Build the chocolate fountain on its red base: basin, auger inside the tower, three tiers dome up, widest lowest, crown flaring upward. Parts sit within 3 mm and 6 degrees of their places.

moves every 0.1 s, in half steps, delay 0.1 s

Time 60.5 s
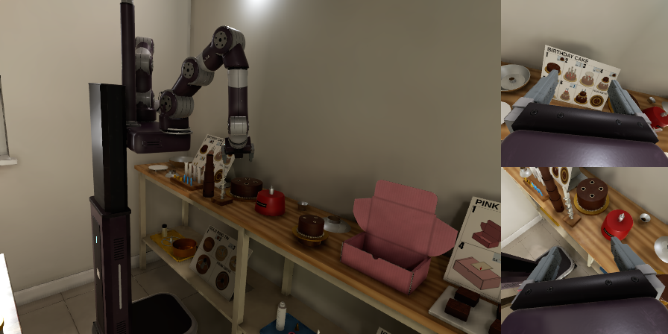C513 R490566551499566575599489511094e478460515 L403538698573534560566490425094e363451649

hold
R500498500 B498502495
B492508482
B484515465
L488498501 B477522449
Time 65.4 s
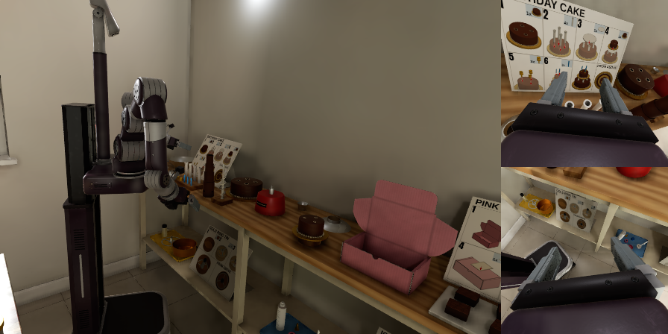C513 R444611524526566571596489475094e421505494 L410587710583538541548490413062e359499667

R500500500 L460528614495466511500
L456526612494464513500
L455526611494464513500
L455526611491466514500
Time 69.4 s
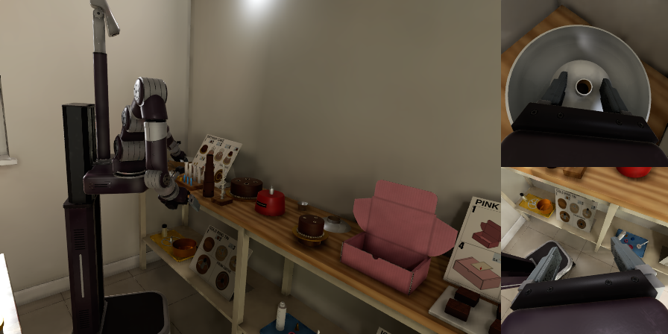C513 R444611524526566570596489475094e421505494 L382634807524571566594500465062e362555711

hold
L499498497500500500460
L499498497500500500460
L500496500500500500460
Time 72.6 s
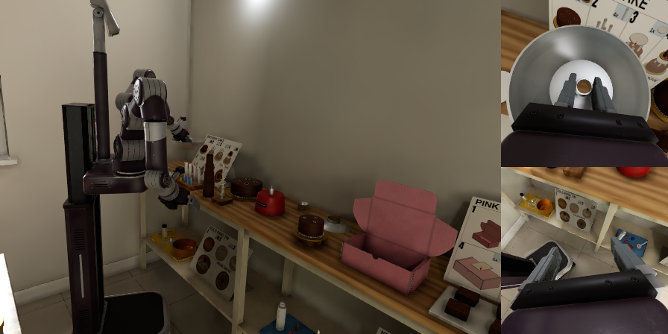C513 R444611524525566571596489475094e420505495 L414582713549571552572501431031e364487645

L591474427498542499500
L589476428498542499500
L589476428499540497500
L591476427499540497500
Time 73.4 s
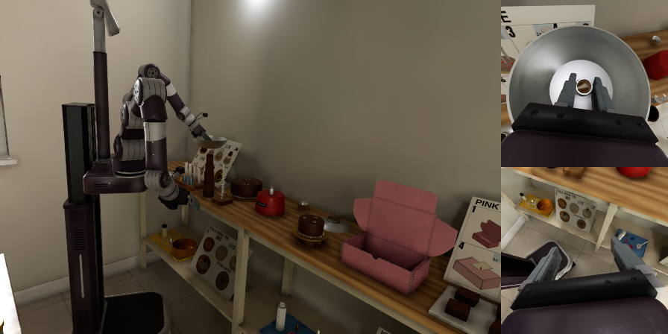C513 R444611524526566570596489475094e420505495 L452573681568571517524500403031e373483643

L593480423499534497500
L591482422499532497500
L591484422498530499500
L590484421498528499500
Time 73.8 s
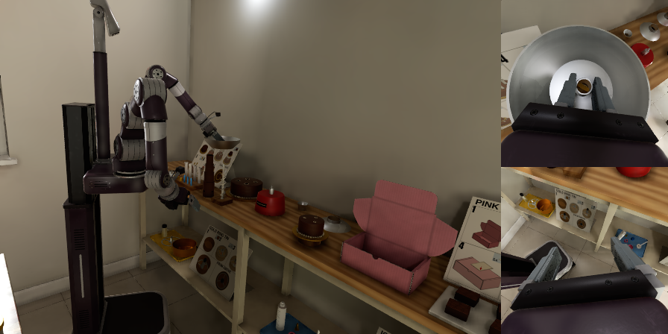C513 R444611524526566570596489475094e420505495 L471570665570571501501500400031e382484643

L590488421499524497500
L587490422501522498500
L588494420501522498500
L588498420499520497500
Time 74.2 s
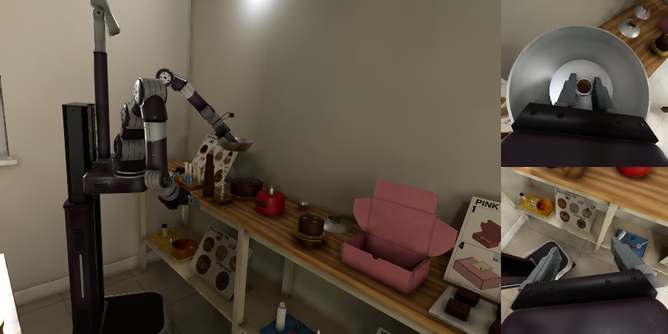C513 R445611524526566570596489475094e420505495 L489569648569571490485500401031e394489641

L586504419499518497500
L581510420499516497500
L579518420499514497500
L577528420499514497500
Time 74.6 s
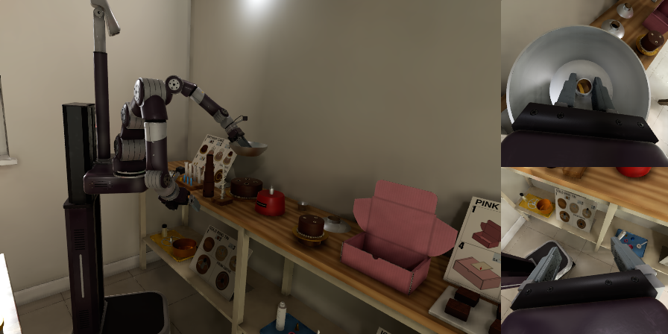C513 R445611524526566570596489475094e420505495 L507573631568571482474500404031e407497636

L574536421499512497500
L570544421499510497500
L564550422499508497500
L564554424499508497500
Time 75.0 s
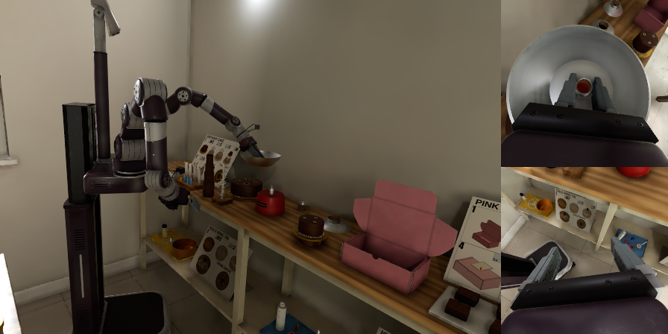C513 R445611524526566570596489475094e420505495 L522583615566571476466500406031e421511630

L560556427498508499500
L556556431498506499500
L543548448499504497500
L527534467
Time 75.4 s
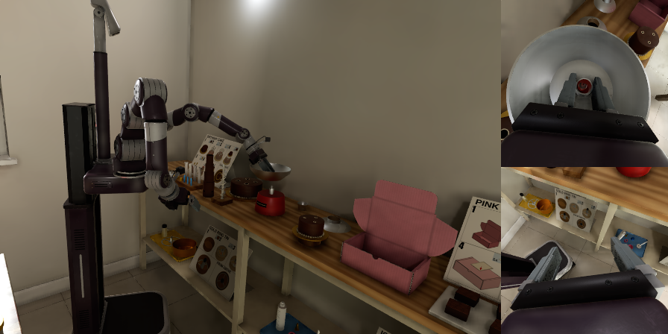C513 R445611524525566570596489475094e420505495 L533595600565572473462499407031e431530623

L512518484
L504506493
L498500499
L497498501
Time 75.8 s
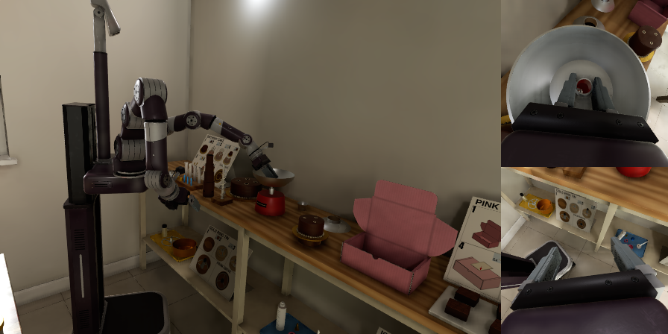C513 R444611524525566571596489475094e420505495 L535598598565571473462500407031e432535622

hold
hold
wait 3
L494496504
hold
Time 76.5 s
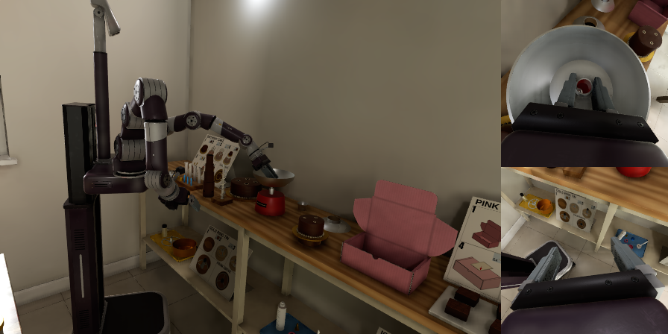C513 R445611524525566571596489475094e420505495 L535599598565571473462500407031e432535622

hold
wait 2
L496500505
L495504506
L494506508
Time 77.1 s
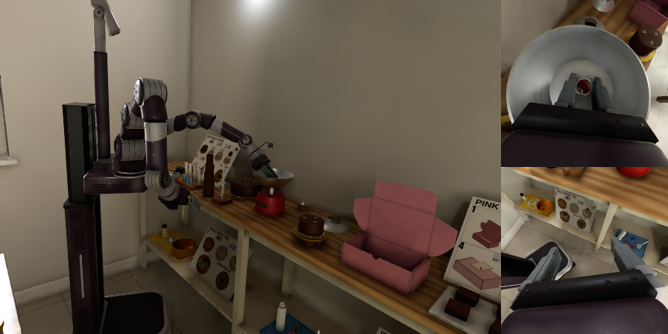C513 R445611524525566571596489475094e420505495 L535599599565571473462500407031e432535622

L496504509
L496504509
L496506509
L496506507
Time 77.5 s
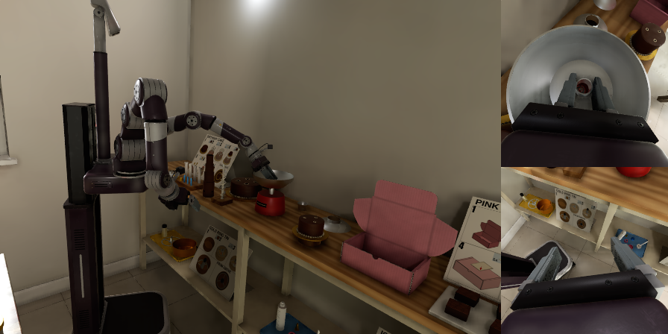C513 R445611524525566571596489475094e420505495 L535601600565571473462500407031e432535623

L496508503
L496508500
L496508500
L496508503
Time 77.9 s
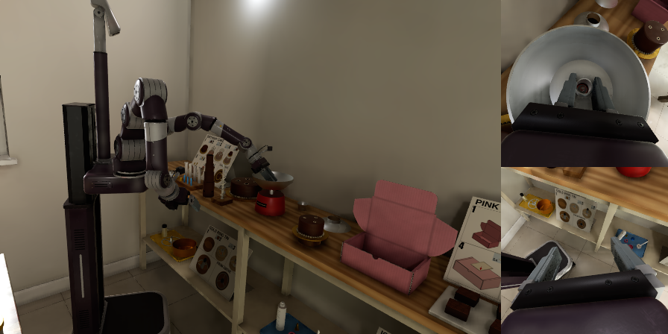C513 R445611524525566571596489475094e420505495 L535603600565571473462500407031e433536623

L496510503
L496510503
L496508500
L496506500
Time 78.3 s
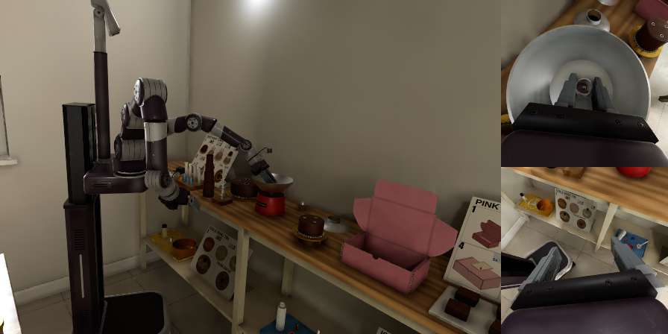C513 R445611524525566571596489475094e420505495 L535606601565571473462500407031e433538623

L497508501
L496508503
L496508503
L496508503
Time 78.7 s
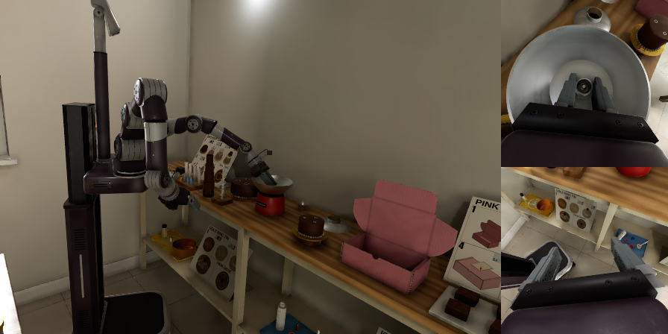C513 R445611524525566571596489475094e420505495 L535608600565571473462500407031e433540623

L496508500
L496508500
L496508500
L496506503
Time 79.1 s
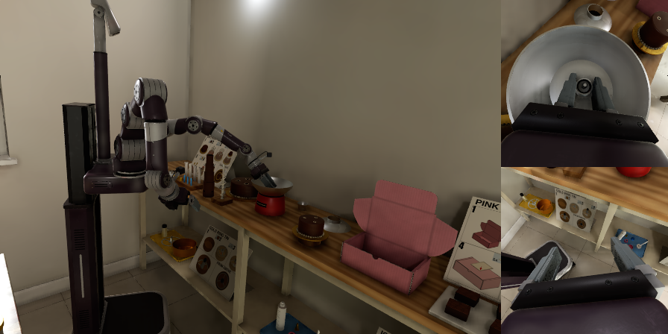C513 R445611524525566571596489475094e420505495 L535611600565571473462500407031e434541623

L496504503
hold
hold
L497500501500500500531
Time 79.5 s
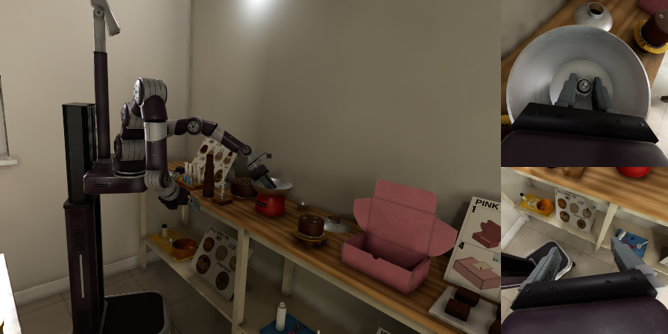C513 R444611524525566571596489475094e420505495 L535612600566571473462500408031e434542623

hold
hold
hold
hold
hold
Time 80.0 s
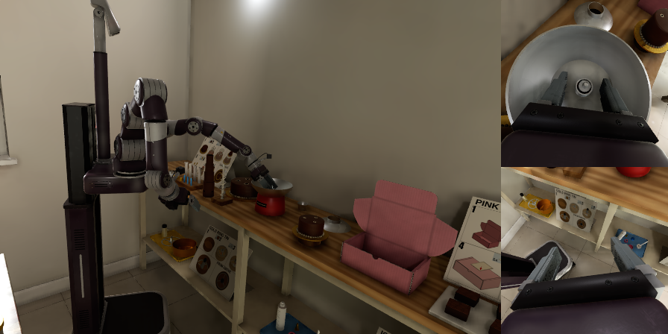C513 R444611524525566571596489475094e420505495 L535612600566571473462500408062e434542623

R505488531497498501460 L495466502
R514476562496494503460 L492436507
R521466588494490504465 L479418530498500499500
R524460601491488505500 L460422554498498499500
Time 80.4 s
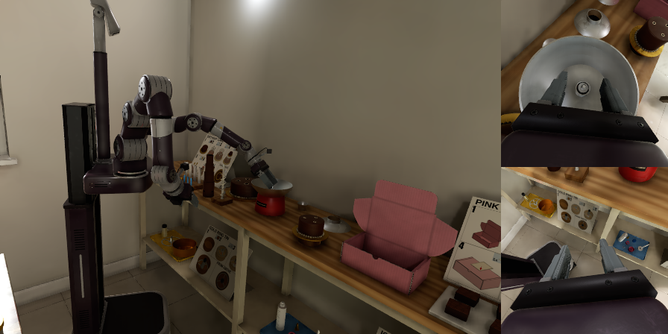C513 R448607534521569570597491480050e423500505 L533602603566570473462500407062e432533625

R526458606492488503500 L447432572498496499500
R525458608493490501500 L441444580499494497500
R526460606496494500500 L439452584499492497500
R525456608500496500500 L436454587499492497500
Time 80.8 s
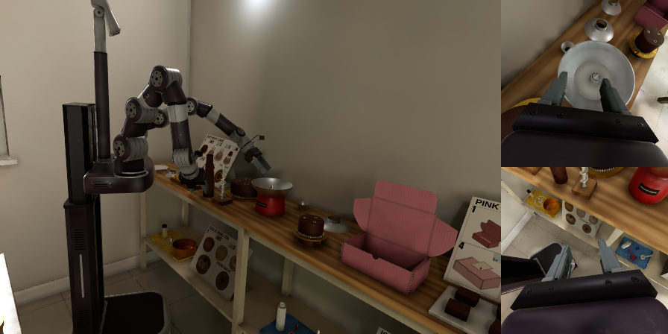C513 R453601554515573566599492487050e425493521 L524591616568569475465500406062e425519630

R526452606504500497500 L435458588498490499500
R524450605507504499500 L437460589498488499500
R523446607512508499500 L437460592501486498500
R523444607513510500500 L437460592501484498500
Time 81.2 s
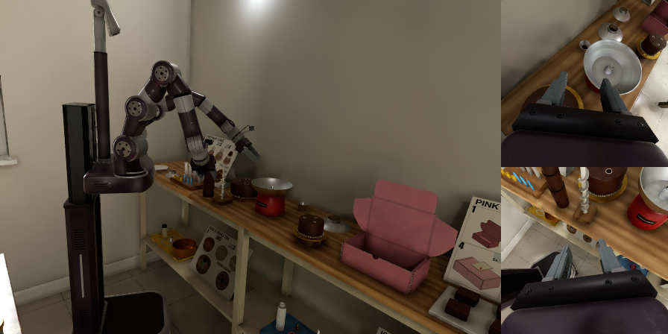C513 R460591578515572568599493485050e420487539 L511581637572567480474499403062e412503640

R523444607517512502500 L436460591499482497500
R524446605518512504500 L435462588499482497500
R524452605518512504500 L435460588500482496500
R523462600516510503500 L437460587502480496500
